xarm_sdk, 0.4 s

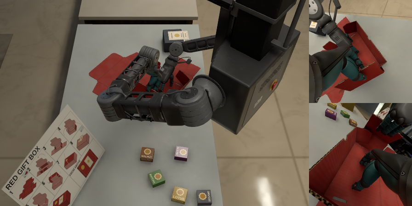R 441 -129 17, -5 2 -100, 0 100 2, 74, tips 15 3 124, 21 91 125, 4 93 125, -12 91 122. L 424 11 129, -4 51 -86, -7 86 51, 6, tips 13 -22 126, 21 -50 123, 5 -37 108, -10 -37 104. Base. Camera -321 872 1416, 41 -49 -77, -76 -65 1
right.set_servo_cartesian([440.8, -129.3, 17.2, 179.1, -2.9, -179.8])
right.set_gripper_position(654)
right.move_thumb(15.4, 2.8, 124.4)
right.move_index(21.1, 90.7, 125.3)
right.move_middle(3.9, 92.6, 125.2)
right.move_ring(-12.3, 91.3, 121.5)
left.set_servo_cartesian([424.0, 11.1, 128.8, 149.3, 0.2, -175.6])
left.set_gripper_position(57)
left.move_thumb(13.4, -21.9, 126.0)
left.move_index(21.3, -49.6, 123.4)
left.move_middle(5.0, -37.1, 108.1)
left.move_ring(-10.1, -37.3, 104.0)
base.move(0.0, 0.0, 0.0)

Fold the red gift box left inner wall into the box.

right.set_servo_cartesian([432.7, -131.6, -1.0, 180.4, -4.2, -179.4])
right.set_gripper_position(715)
right.move_thumb(13.4, 0.2, 124.2)
right.move_index(20.7, 90.3, 125.5)
right.move_middle(4.9, 100.6, 127.1)
right.move_ring(-12.3, 91.2, 121.5)
left.set_servo_cartesian([421.1, 39.1, 104.2, 144.8, 0.2, -175.6])
left.set_gripper_position(0)
left.move_thumb(12.4, -41.7, 122.0)
left.move_middle(5.0, -46.1, 111.8)
left.move_ring(-11.1, -41.3, 110.2)
